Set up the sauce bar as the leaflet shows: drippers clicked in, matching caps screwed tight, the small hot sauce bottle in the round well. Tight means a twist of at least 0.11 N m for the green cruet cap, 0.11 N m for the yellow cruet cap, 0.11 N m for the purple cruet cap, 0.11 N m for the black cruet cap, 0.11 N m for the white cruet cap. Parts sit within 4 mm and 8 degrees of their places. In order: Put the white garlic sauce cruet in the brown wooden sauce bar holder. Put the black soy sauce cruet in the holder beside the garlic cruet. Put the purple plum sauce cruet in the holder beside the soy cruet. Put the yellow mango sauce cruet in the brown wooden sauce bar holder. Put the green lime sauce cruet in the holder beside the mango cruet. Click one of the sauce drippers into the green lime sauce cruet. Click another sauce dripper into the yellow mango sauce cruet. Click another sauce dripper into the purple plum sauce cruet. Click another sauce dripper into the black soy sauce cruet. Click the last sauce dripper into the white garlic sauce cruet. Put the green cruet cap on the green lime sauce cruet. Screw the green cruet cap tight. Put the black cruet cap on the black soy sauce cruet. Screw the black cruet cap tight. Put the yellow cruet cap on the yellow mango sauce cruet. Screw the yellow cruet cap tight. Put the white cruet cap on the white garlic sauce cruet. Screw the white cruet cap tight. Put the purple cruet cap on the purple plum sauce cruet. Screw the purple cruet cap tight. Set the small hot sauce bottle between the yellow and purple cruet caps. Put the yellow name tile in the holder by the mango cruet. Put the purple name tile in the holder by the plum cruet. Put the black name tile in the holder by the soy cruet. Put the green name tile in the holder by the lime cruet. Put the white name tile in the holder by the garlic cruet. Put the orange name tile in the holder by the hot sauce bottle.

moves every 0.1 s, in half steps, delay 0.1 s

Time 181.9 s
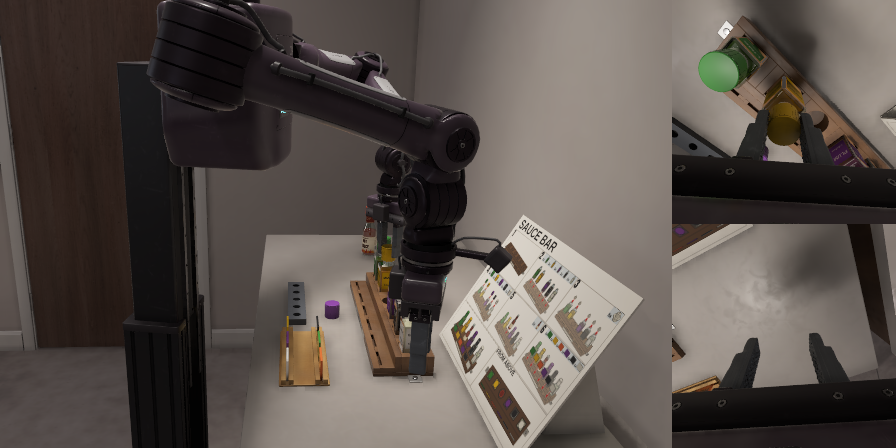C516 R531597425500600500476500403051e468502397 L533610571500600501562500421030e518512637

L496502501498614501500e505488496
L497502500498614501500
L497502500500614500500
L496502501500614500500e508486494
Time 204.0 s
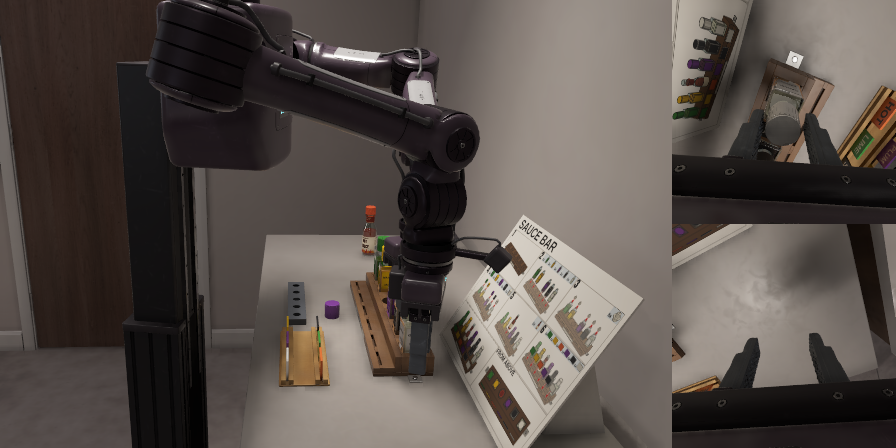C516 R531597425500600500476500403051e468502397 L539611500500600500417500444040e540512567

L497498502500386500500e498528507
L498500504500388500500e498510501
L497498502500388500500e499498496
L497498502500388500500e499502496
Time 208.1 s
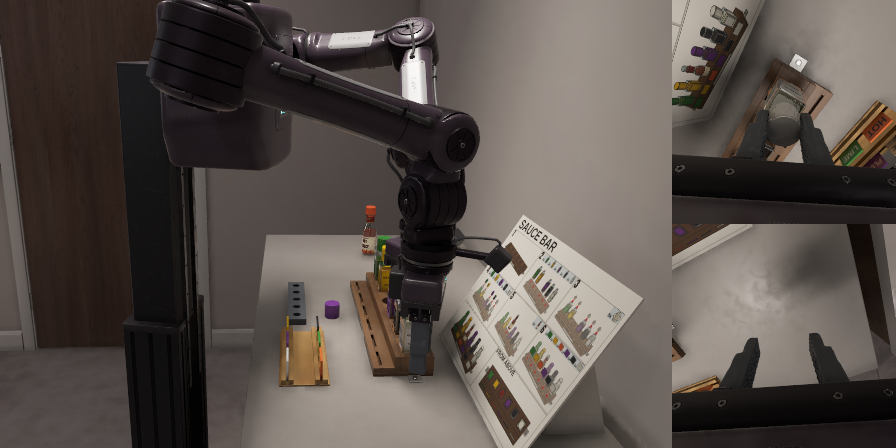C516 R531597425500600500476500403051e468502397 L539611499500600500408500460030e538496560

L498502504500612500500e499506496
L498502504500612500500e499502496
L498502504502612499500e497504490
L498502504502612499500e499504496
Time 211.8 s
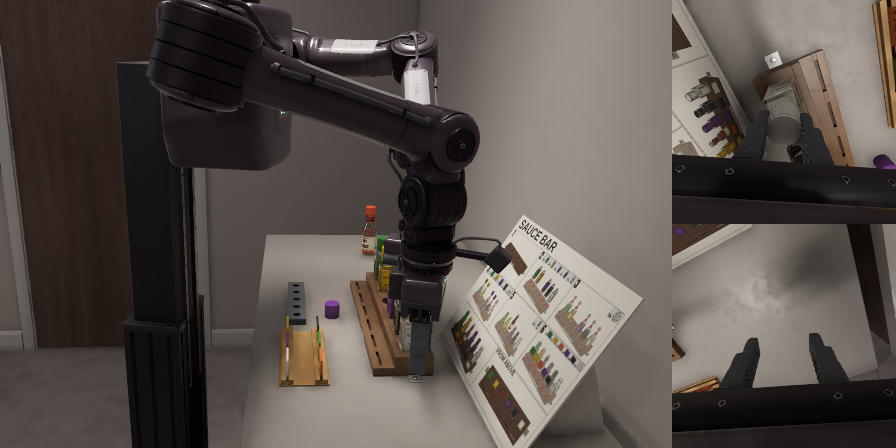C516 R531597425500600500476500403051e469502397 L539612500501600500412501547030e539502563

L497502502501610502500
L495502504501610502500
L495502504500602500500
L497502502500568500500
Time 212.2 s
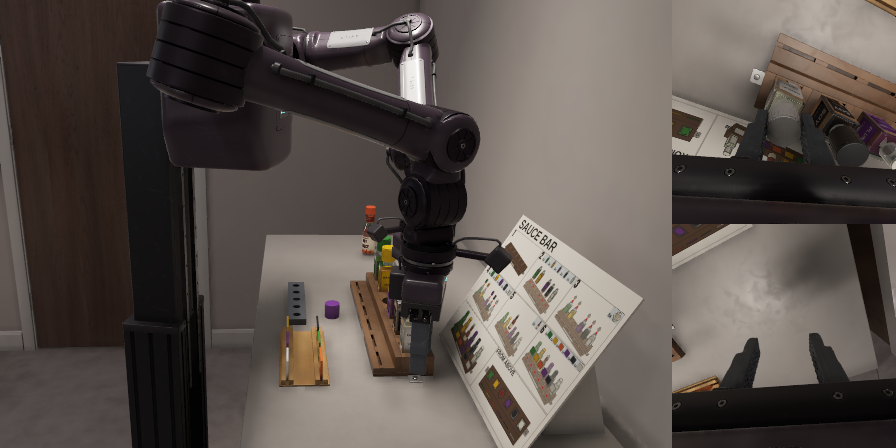C516 R531597425500600500476500403051e469502397 L539612500500600500481500598031e536492557

hold
hold
L497500502
L497500502500502500514
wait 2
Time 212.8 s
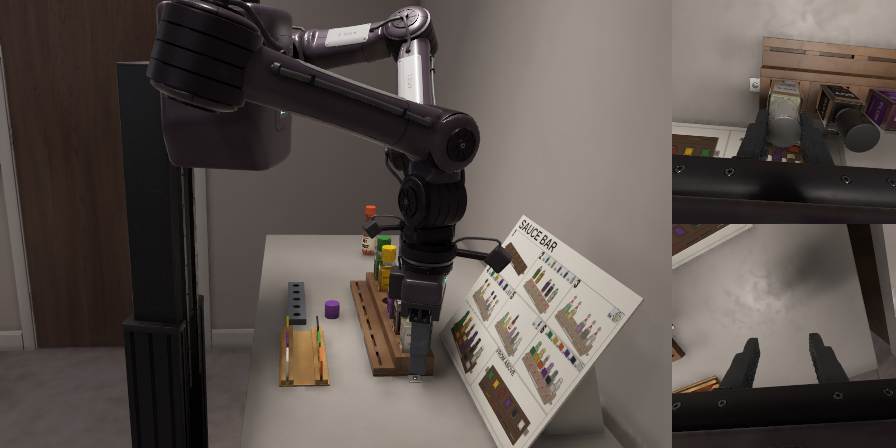C516 R531597425500600500476500403051e469502397 L539612500500600500492500600030e536491556

hold
hold
hold
hold
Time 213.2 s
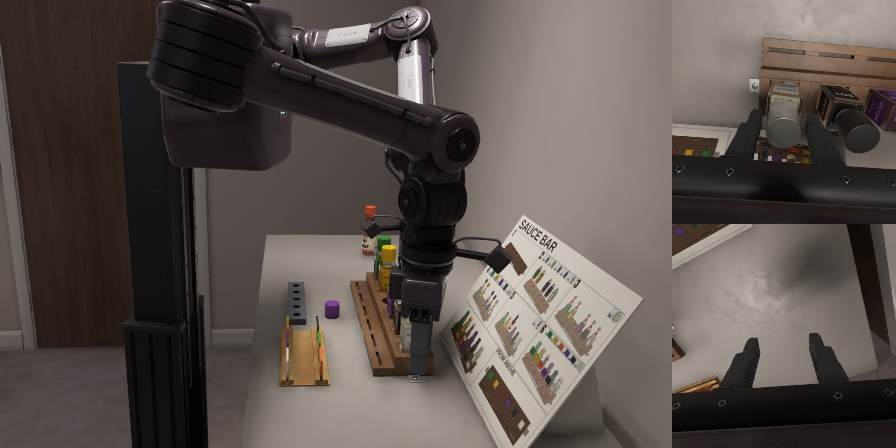C516 R531597425500600500476500403051e468502397 L539612500500600500493500600044e536492556

hold
L497478502
L497456502
L500448503
L498452504
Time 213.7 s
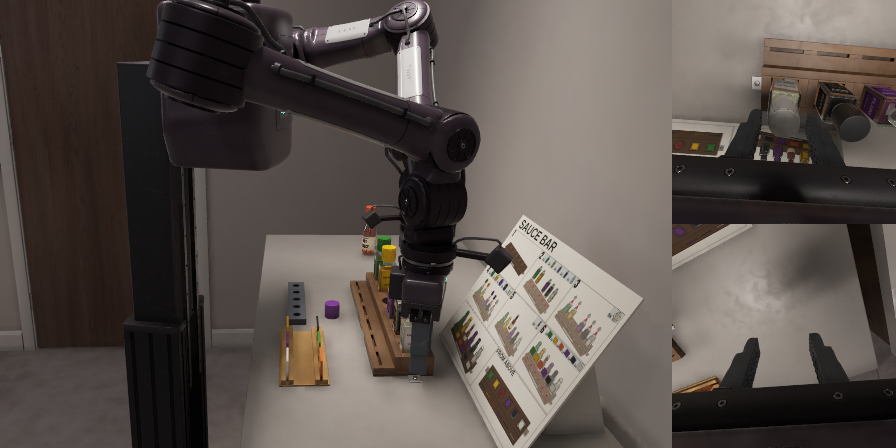C516 R531597425500600500476500403051e468502397 L539606500500600500493500600044e535488557

L498472504
L498490501
hold
hold
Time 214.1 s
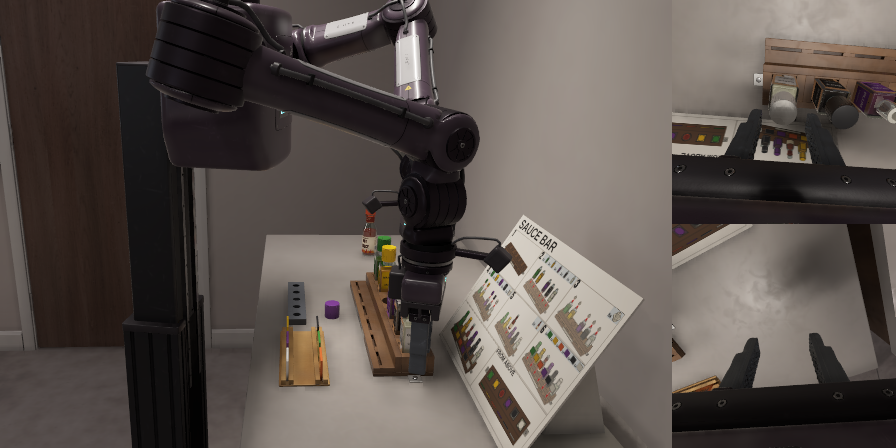C516 R531597425500600500476500403051e468502397 L539601500500600500493500600044e535484559

B499500500
B492501500
B478504500
B464507500
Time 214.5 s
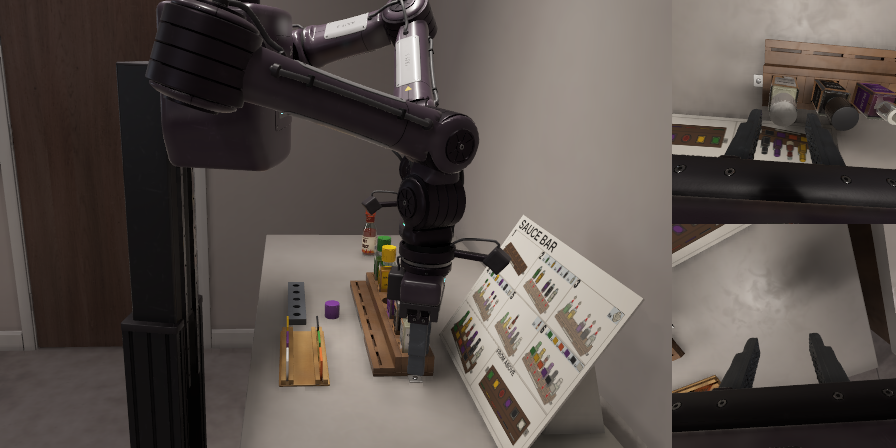C516 R528598426499600500476500403051e464502398 L536602500499600500493499600044e531484560

L485494507 B453509500
B446509500
B444510500
B448510500
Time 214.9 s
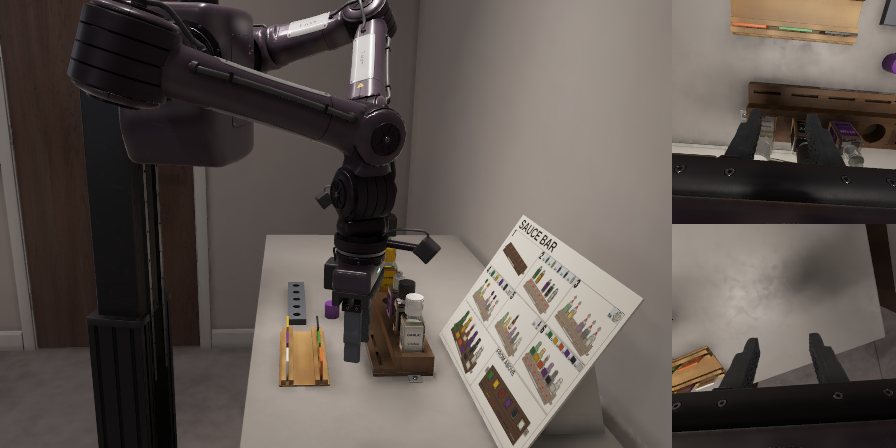C516 R503597433500600500476500403051e441502404 L511601508501600500493500600044e509484566

B456508500
B467506501
B482503501
hold
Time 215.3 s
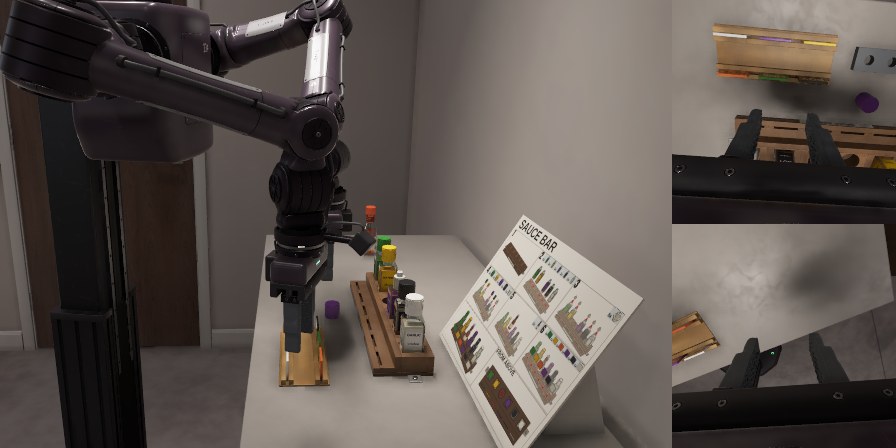C516 R489597437500600500476500403051e428502408 L497601512501600500492500600044e494484570

hold
hold
hold
hold
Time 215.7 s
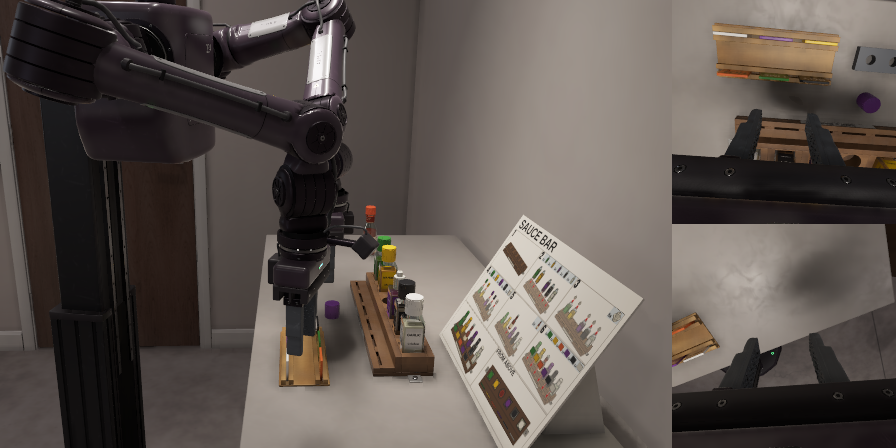C516 R492598436499600500476500403051e429502408 L499602511500600500492500600044e494484570

hold
hold
hold
hold
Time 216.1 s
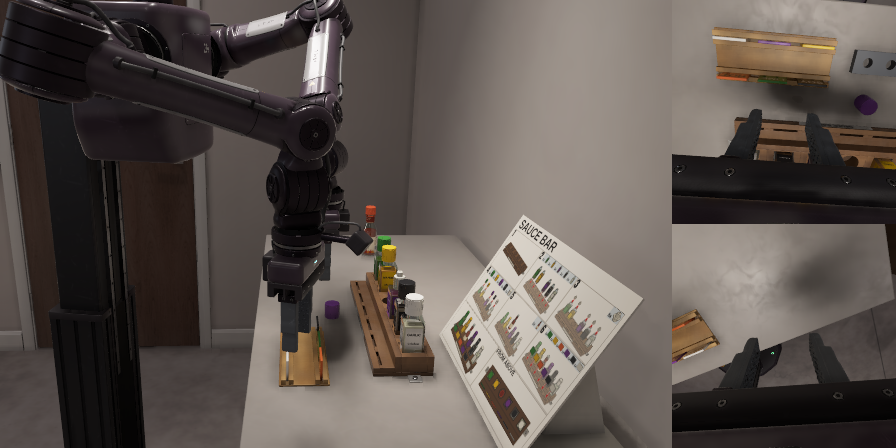C516 R490597437500600500476500403051e428502408 L497601512500600500493500600044e494484570

hold
R500484523500496500500 L500480520500488500508
R500474546500492500500 L503464543500474500500
R504488575499488498500 L510470573499456498500
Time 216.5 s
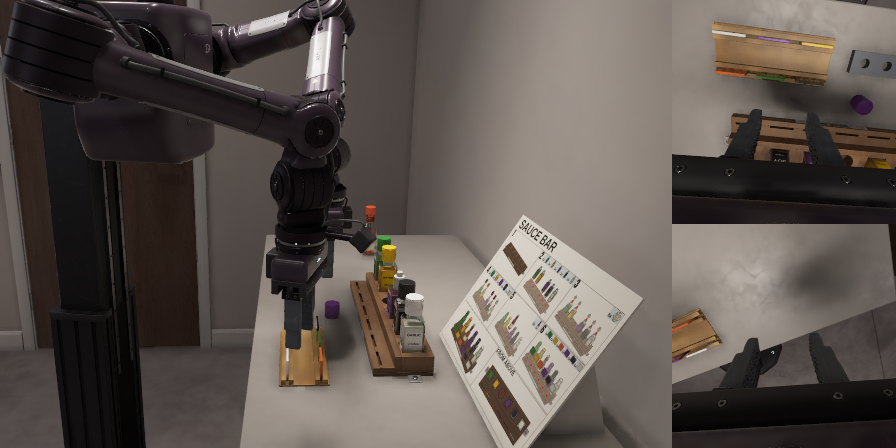C516 R491596439500600500478500402051e428501408 L498598514500600501486499599044e494483572

R507510595500486500500 L516488596500440500500
R511522603500484500500 L520498605500432500500
R511526603500484500500e586490533 L521500603498432501500
R508526600500484500500 L519498601500434500500
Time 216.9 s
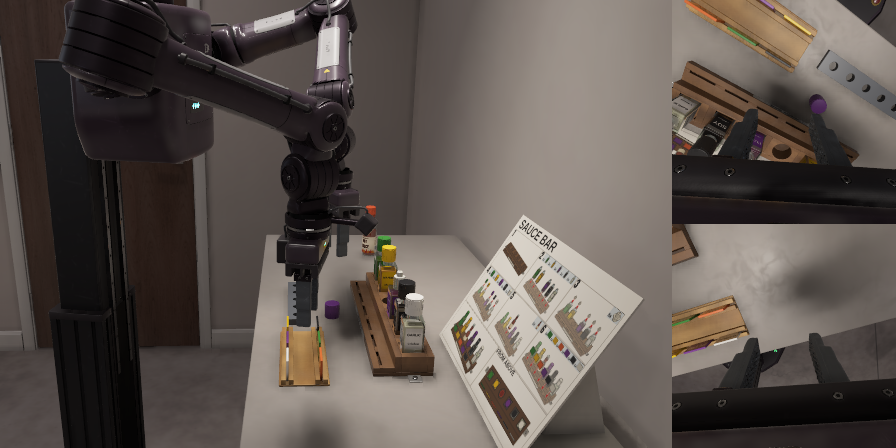C516 R493599463500600500490500400051e447499414 L503596537500600500438500579052e497481597

R505524599500484500500 L517498601500432500500
R505524599502484499500 L514498600500432500500
R507522601502484499500 L515498602501434502500e479518597
R509522601502482499500 L517498605500434500500e469526602
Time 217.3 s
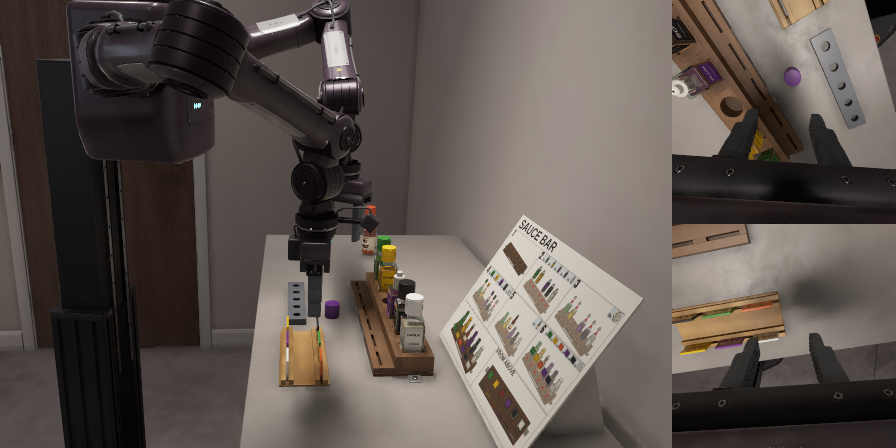C516 R495604481500600500501500400051e461500423 L507596556500600500410500543052e495482613

R509524601500482500500 L519498604500432500500e463536599
R508526600500484500500 L518498602500432500500e456538591
R508524600500484500500 L518498602503434500500
R508524600502484499500 L517498601503434500500
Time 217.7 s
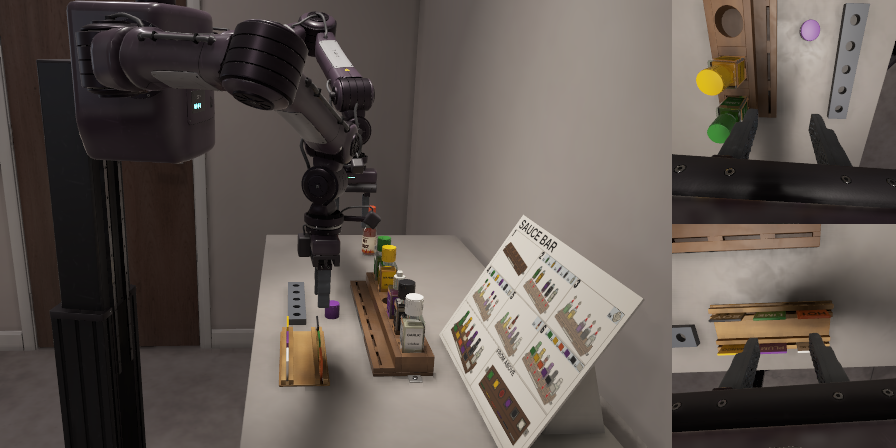C516 R497610504500600500514500401051e477505439 L511596579500600499400500492052e486489636

R507524598502484499500e543520593 L517498598500434500500e447524563
R507524595500484500500 L517498598500434500500e445532560
R509524597500482500500 L517498601502432499500
R509524597502482499500 L517498601502432499500
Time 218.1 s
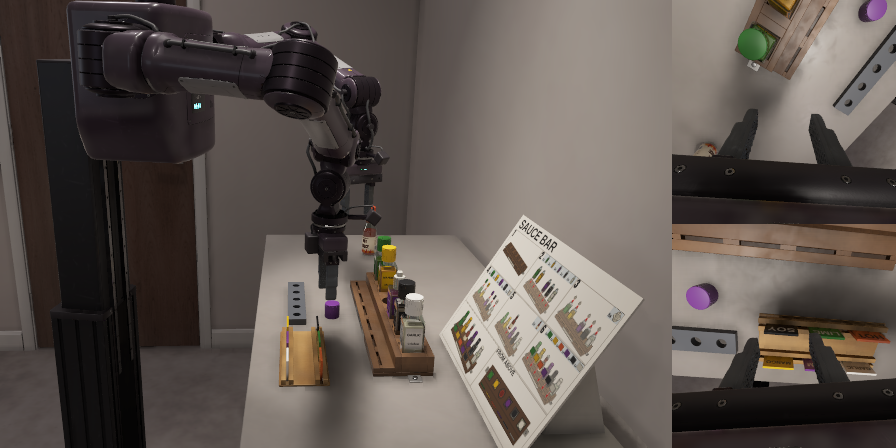C516 R499616526499600499527500404051e487509460 L515595602499600500417499444052e473494651

R507524595502484499500 L520496598502434499500
R508524590502486499500 L519496597500434500500
R508524580500486497500 L519498597500434500500
R503524553500490497500 L517498598503432500500
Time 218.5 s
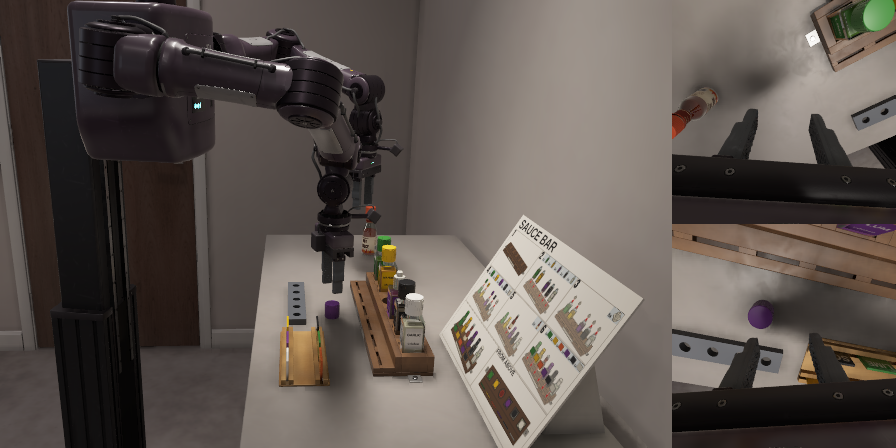C516 R502621547500600500538500408051e490515481 L520595624500600499456499410052e462498660

R501524527 L517496598503432500500
R500514507502498499500 L517496595502434499500e492500503
L516496593502434499500
R498500497500500500500 L516496591502438499500
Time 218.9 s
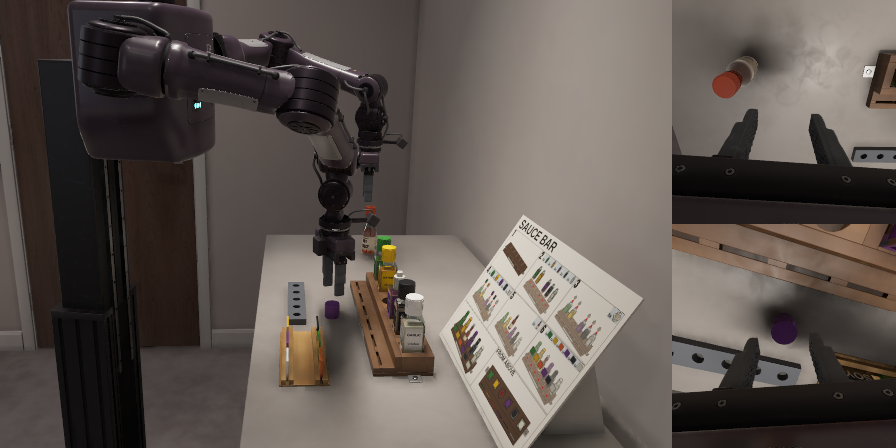C516 R502626553500600500542500409051e488519490 L524595647500600500507500400052e457500662

L513502583500446500500
L510510556500462500500
L505516526502480499500
L500510507
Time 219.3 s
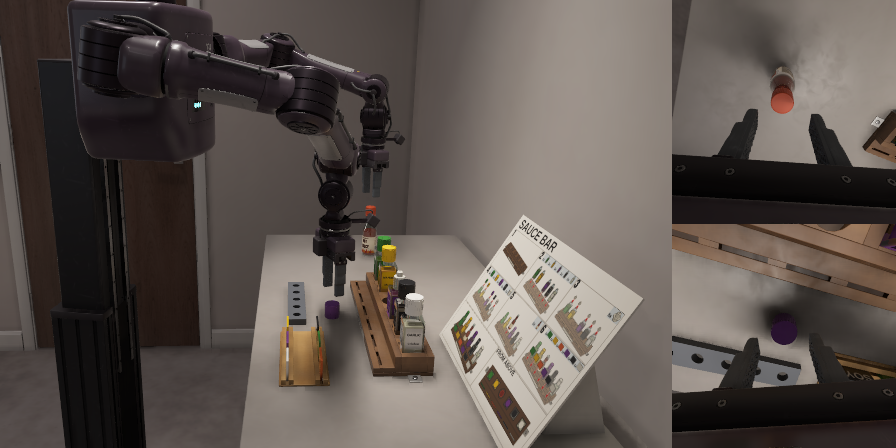C516 R502626554500600500542500409051e488519491 L528597662500600499542499409052e458501662

hold
L495496496500500500500
hold
R499498498 L497498500
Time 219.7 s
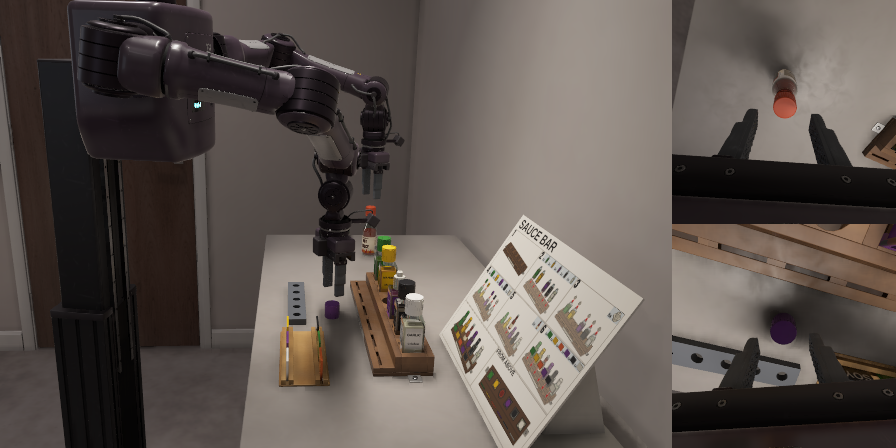C516 R502626553500600500542500409051e488519491 L528598663500600500543500410052e458501662

hold
hold
R496498495 L496498495
R497498492 L497496492
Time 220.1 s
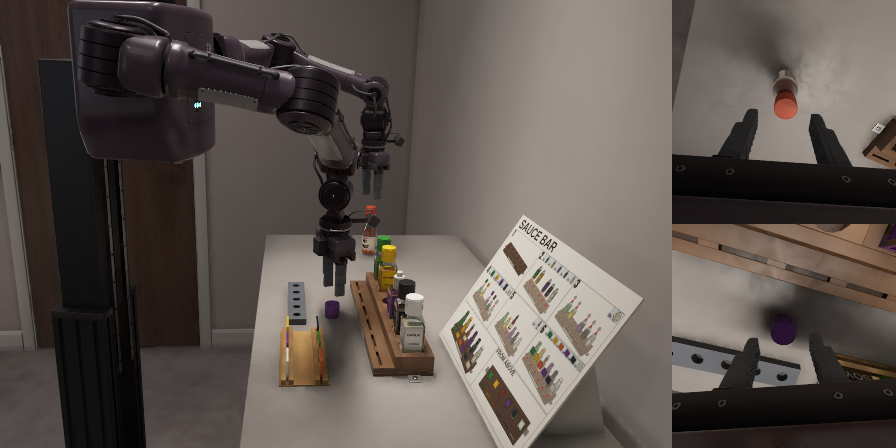C516 R502626553500600500542500409051e488519491 L528598663500600500543500410052e458501662

hold
hold
hold
R496518501
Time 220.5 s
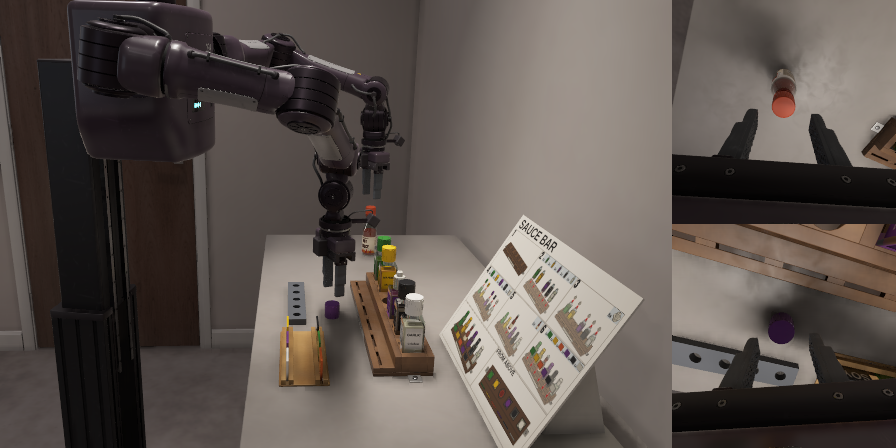C516 R502626553500600500542500409051e489519490 L528598662500600500543500410052e458501662

R494536502
R493542500
R496542501
R497536500e489534509
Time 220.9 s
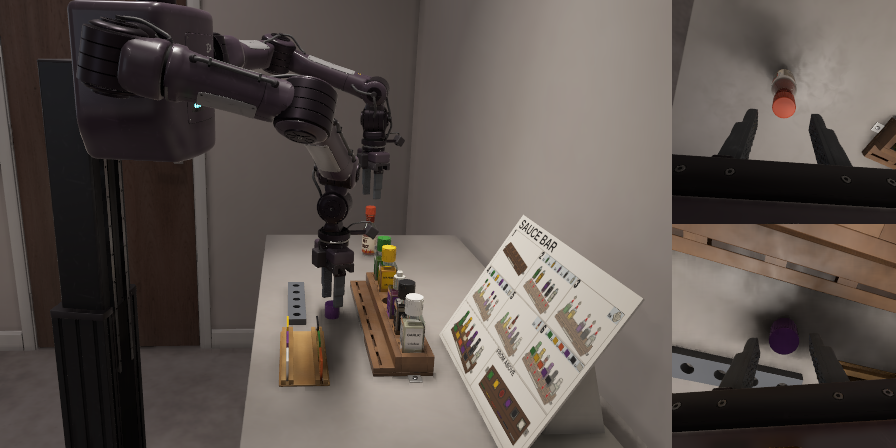C516 R502634553500600500542500409051e487523492 L528598662500600500543500410052e458501662

R498526497e490534503
R498514497
hold
hold
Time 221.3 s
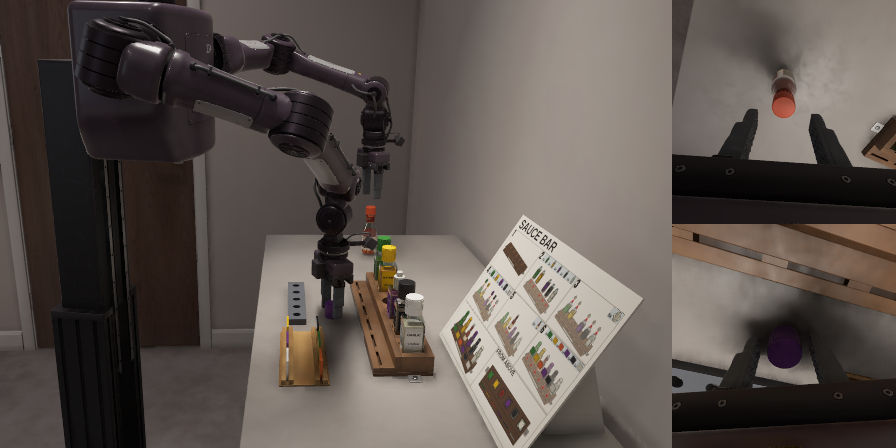C516 R502639553500600500542500409051e486529493 L528598662500600500543500410052e458501662

R498498497502500499460
R498498497502500499460
R499498498500500500460
hold
hold
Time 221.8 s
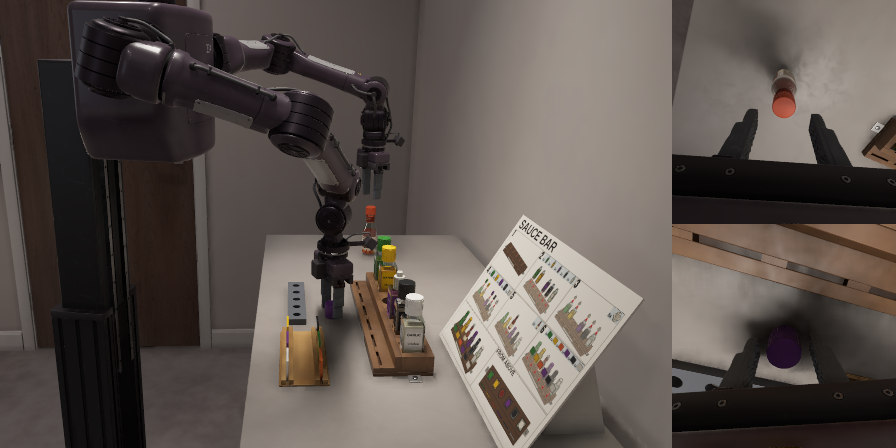C516 R502639553500600500542500409051e486529493 L528598662500600500543500410052e458501662

R498498497500500500460 L496498498
R498498497500500500469
hold
hold
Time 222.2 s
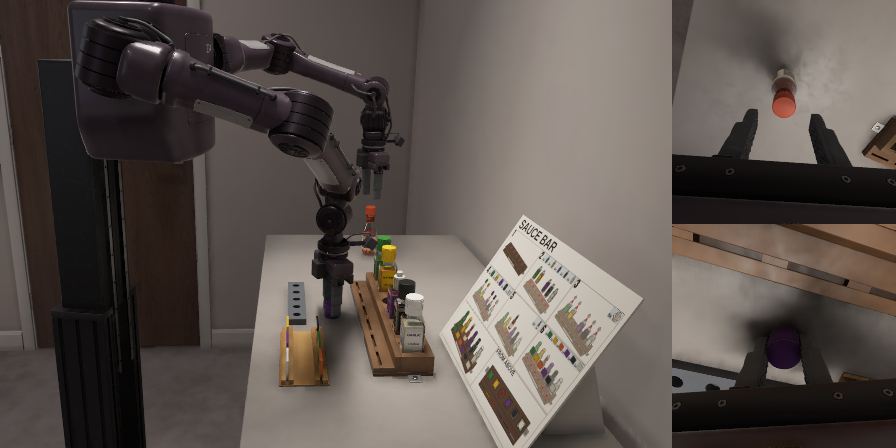C516 R502639553500600500542500409031e486529493 L528598662500600500543500410052e458501662

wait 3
R502468496
R511436491500498500500
R528420481500494500500
R542416473500490500500
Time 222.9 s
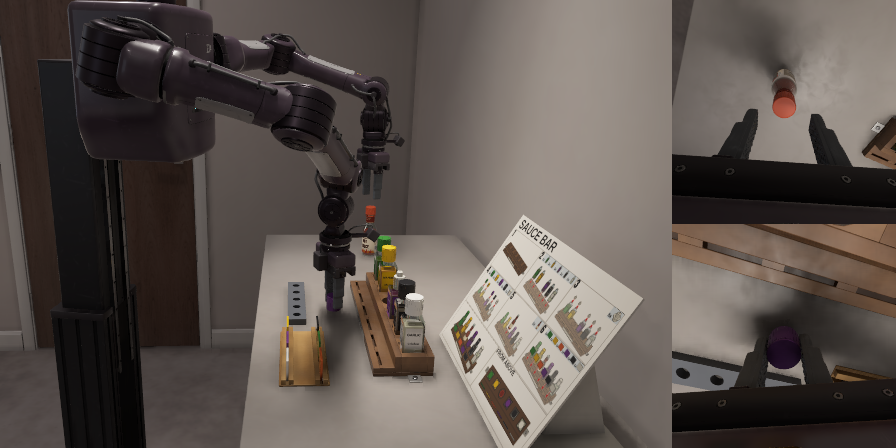C516 R503632553500600500543500409031e487524490 L528598662500600500543500410052e458501662

R554418469500488500500
R560422467500488500500
R563424464500488500500
R563422464500488500500
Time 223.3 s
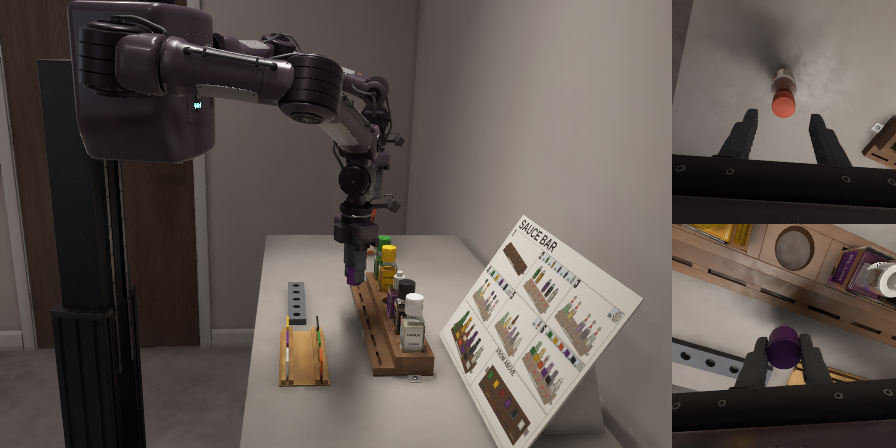C516 R517612546501600500551500414031e490510483 L528598662500600500543500410052e458501662

R562424463500488500500
R559426465500488500500
R551438468500490500500
R542454476500492500500
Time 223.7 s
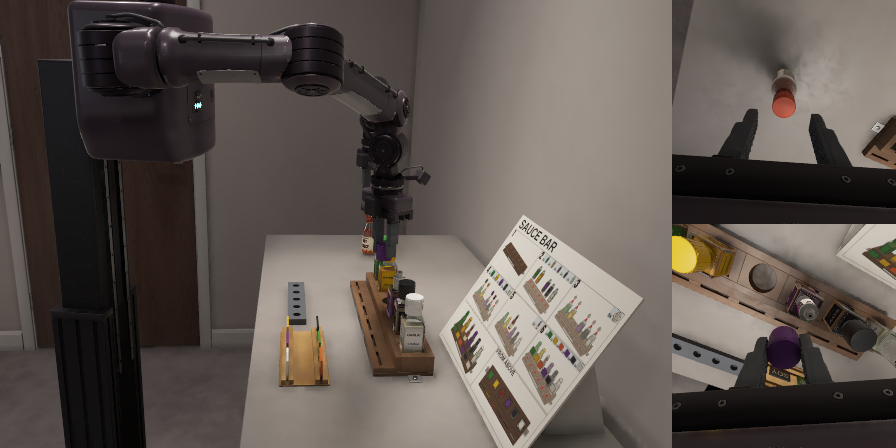C516 R529598539500600500558500418031e490502480 L528598662500600500543500410052e458501662

R525482483
R511504491500498500500
R502508496
hold
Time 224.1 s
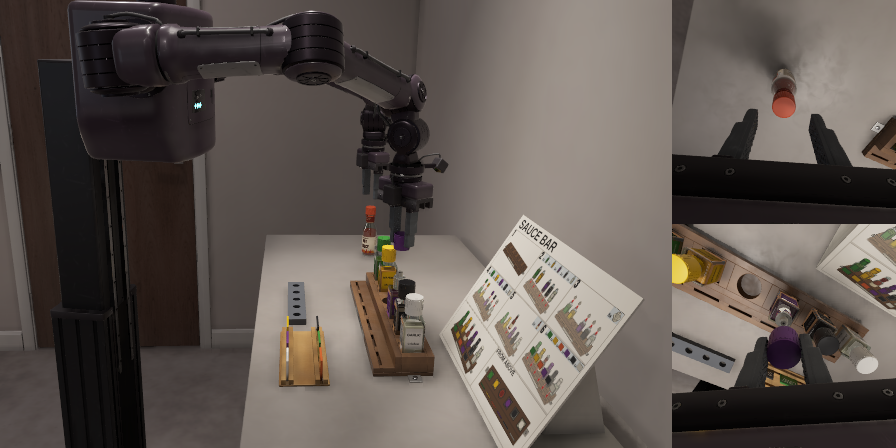C516 R536593535500600500561500421031e490499481 L528598662500600500543500410052e458501662

R495500496
hold
R496502498
R494518499
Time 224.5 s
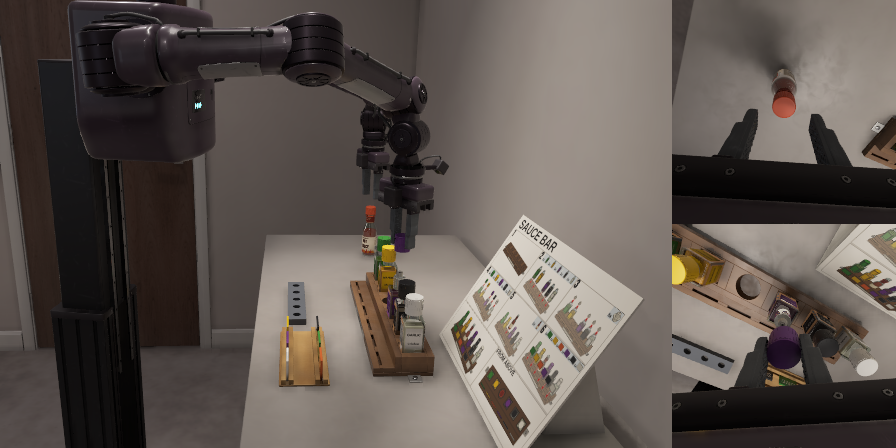C516 R536593535500600500561500421031e490499481 L528598662500600500543500410052e458501662

R492536499
R494542499
R497542500
R496536498
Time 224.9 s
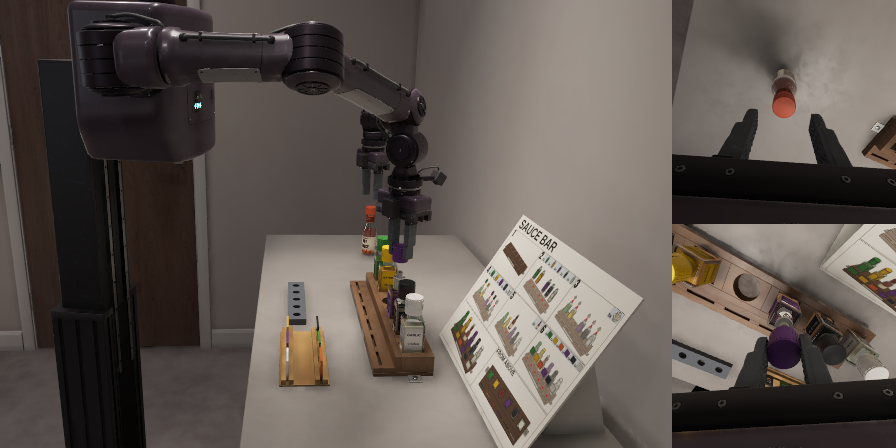C516 R536601536500600500561500421031e490505483 L528598662500600500543500410052e458501662

R495528496
R498516497
hold
R496498498
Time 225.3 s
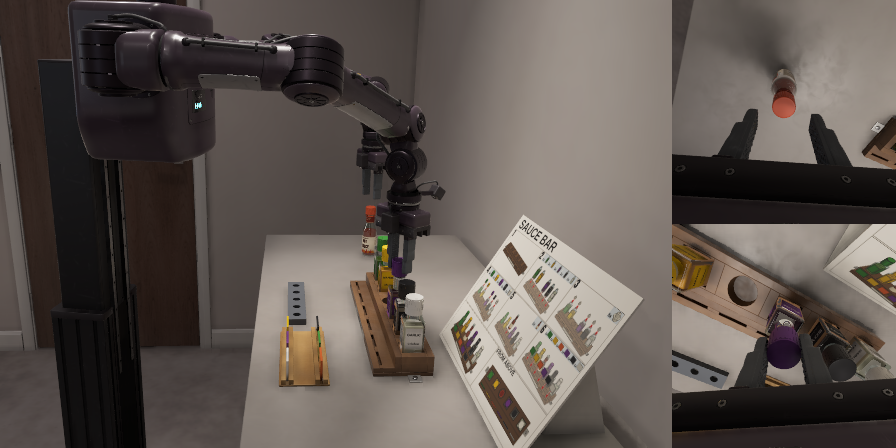C516 R536607536500600500561500421031e490507484 L528598662500600500543500410052e458501662

hold
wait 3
R495498496
hold
hold
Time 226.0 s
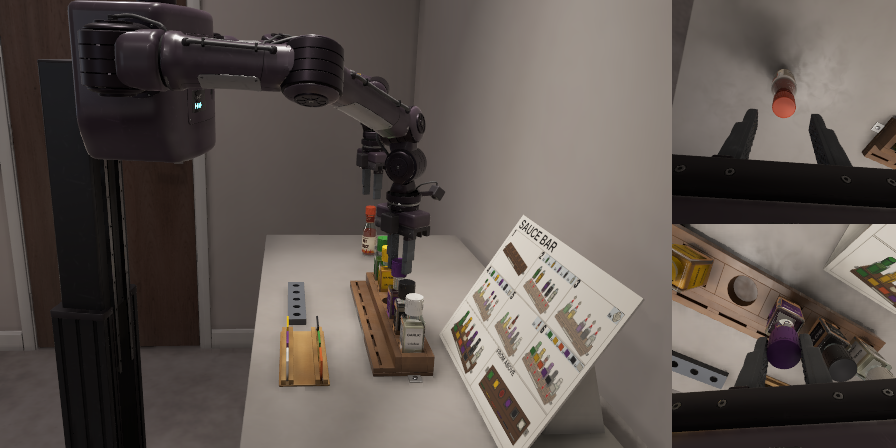C516 R535607536500600500561500421031e490507483 L528598662500600500543500410052e458501662

hold
R499502498500464500500
R499504498499428498500
R497504500499418498500
R494504499500418500500e500478523
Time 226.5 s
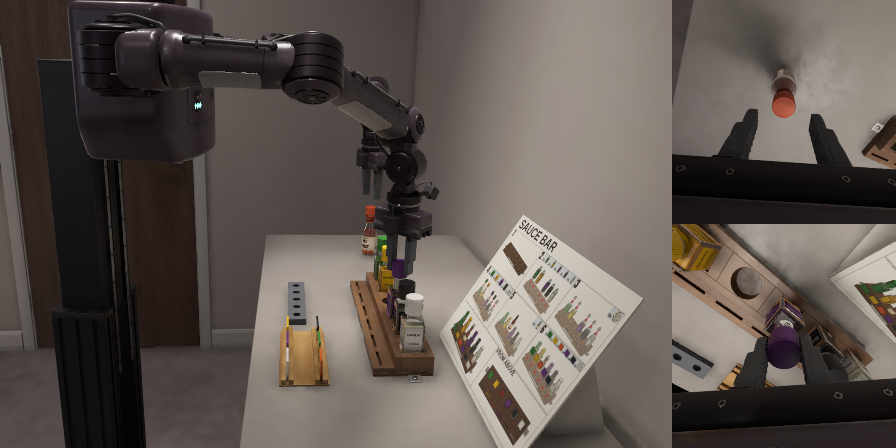C516 R536607536500600500580500440031e490506485 L528598662500600500543500410052e458501662

R496504498500416500500
R496504498500416500500e499496516
R496508498501416502500e500510510
R498508497501416502500e500508510
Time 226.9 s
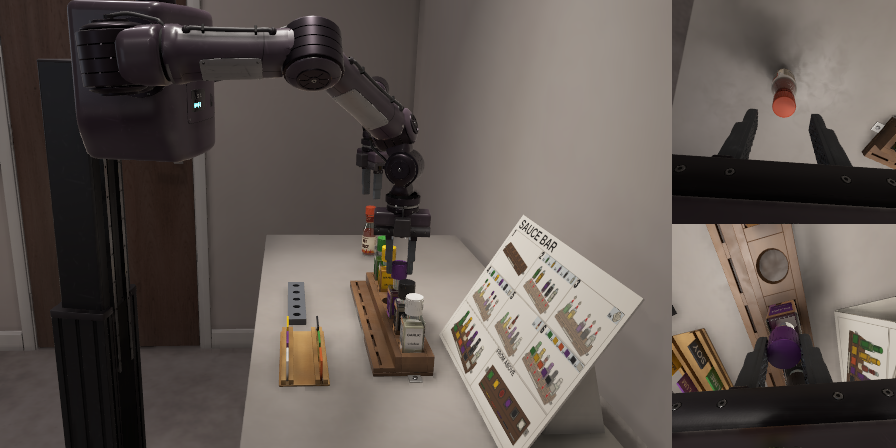C516 R535609536500600500600500508031e490502488 L528598662500600500543500410052e458501662

R496506498500416500500e499496516
R494506499500422500500
R492504499500452500500
R492504496500480500500
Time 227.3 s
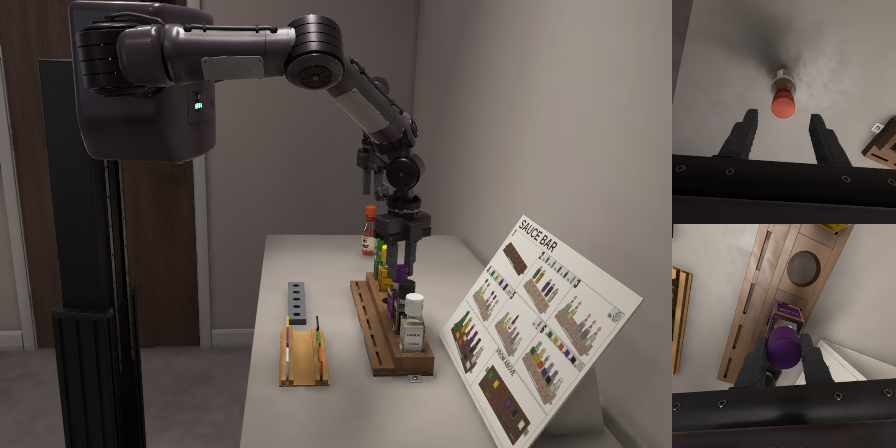C516 R536610536500600500582500558032e490500489 L528598662500600500543500410052e458502662

L498498497
hold
R493502498500508500500
R493504498500548500500
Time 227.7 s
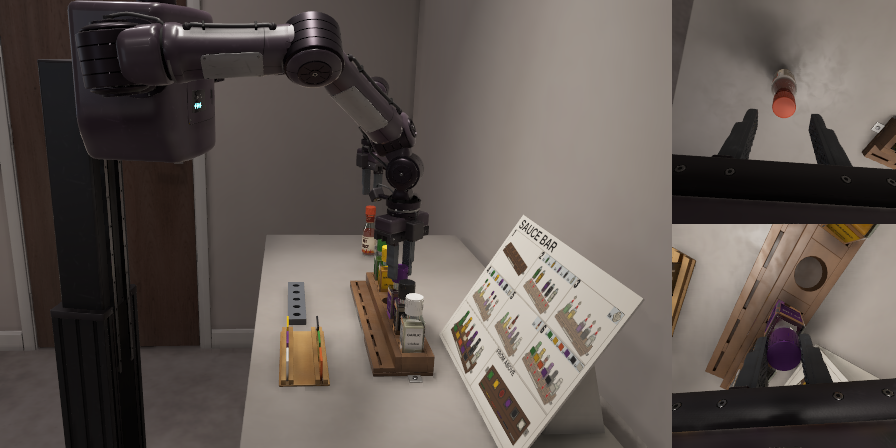C516 R536610536501600500577500564031e490499489 L528598662500600500543500410052e458502662

R495504496501592502500
R496504498501612502500
R496504498501614502500
R496504498501616502500
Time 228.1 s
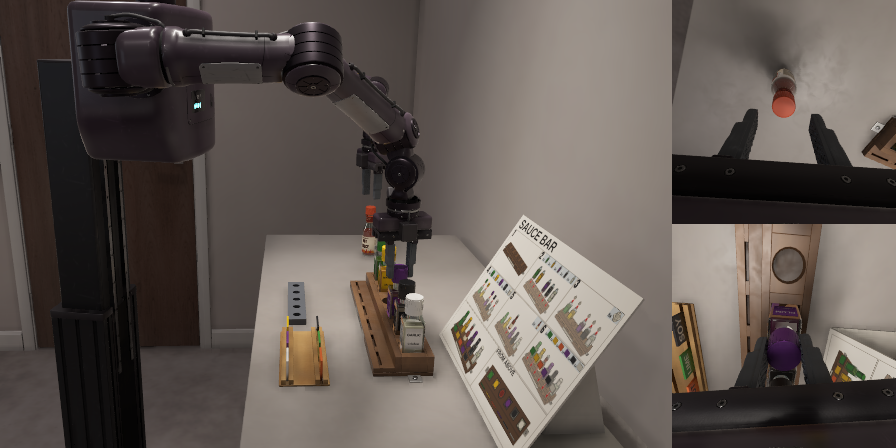C516 R536610536500600500599500513031e490504487 L528598662500600500543500410052e458502662

R495504496500616500500
R493504498500616500500
R495504496501616502500
R495504496501616502500
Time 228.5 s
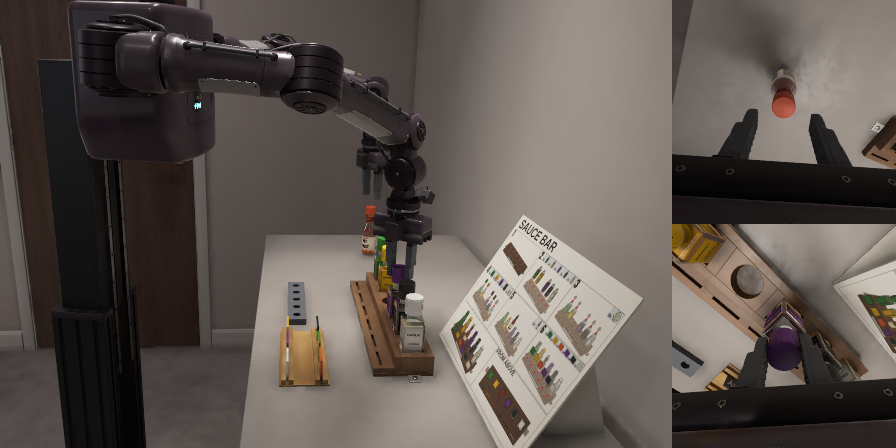C516 R536610536501600500575499433031e490511485 L528598662500600500543500410052e458502662

R493504498500614500500e495520504
R493504498500616500500e496510505
R493504498501616502500e498508507
R493504498501616502500e499506511
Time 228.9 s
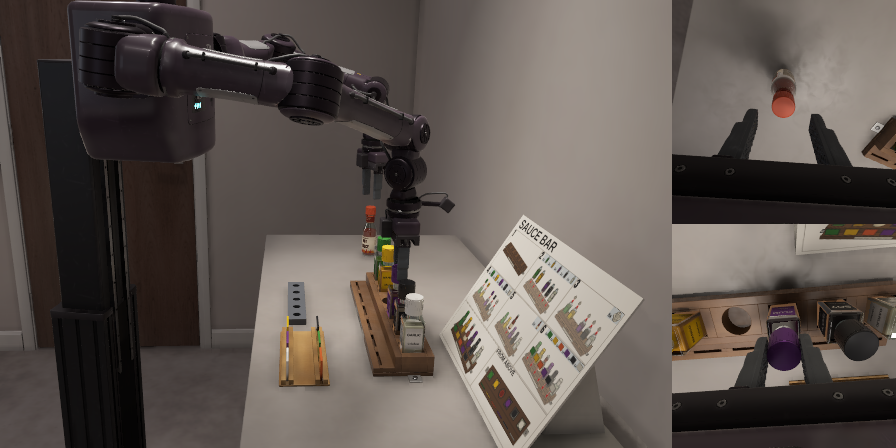C516 R536610536501600500498500400031e490515483 L528598662500600500543500410052e458502662

R493504498501616502500e498504507
R493504498501614502500e499508508
R493504498500616500500e498508507
R493504498500616500500e498504507
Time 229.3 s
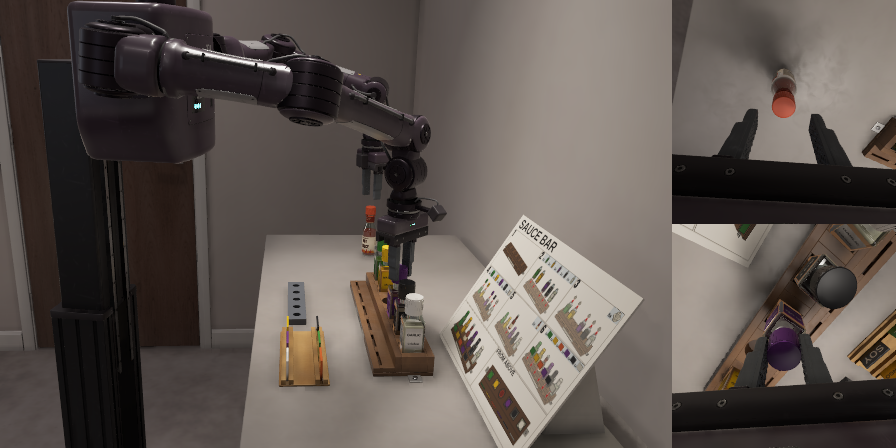C516 R536610535500600500423500437031e490515483 L528598662500600500543500410052e458502662

R493504498501616502500e498502507
R493504498501616502500e498504507
R493504498500616500500e499506508 Le512494496
R494504499500614500500e496504508
